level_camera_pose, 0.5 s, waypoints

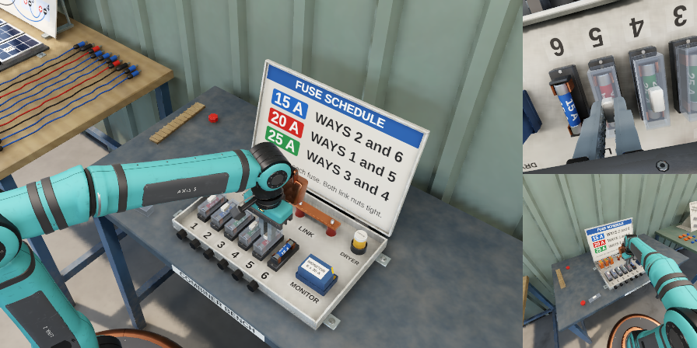R 5 975 790, 0 100 0, -76 0 65, 11. Camera 1032, -1 70 71, 100 1 0
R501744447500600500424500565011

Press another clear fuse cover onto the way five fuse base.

R501745448500600500424500565000
